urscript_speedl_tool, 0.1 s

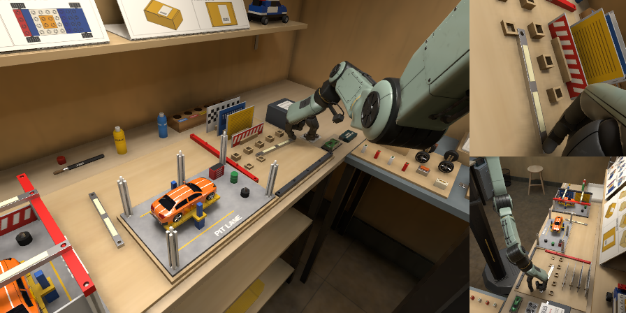R 270 451 794, 30 91 30, -93 20 32, 17, tips 19 32 149, 20 82 150, 8 53 89, -13 48 80. Base. Camera 1292, 5 57 82, 100 -8 0

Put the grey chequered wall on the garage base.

speedl(in_tool([0.058, -0.067, -0.007, 0.00, 0.00, 0.00]), a=5)
rq_move(220)
set_thumb([0.000, 0.000, 0.000])
set_index([0.000, 0.000, 0.000])
set_middle([0.000, 0.000, 0.000])
set_ring([0.000, 0.000, 0.000])
set_base([0.000, 0.000, 0.00])
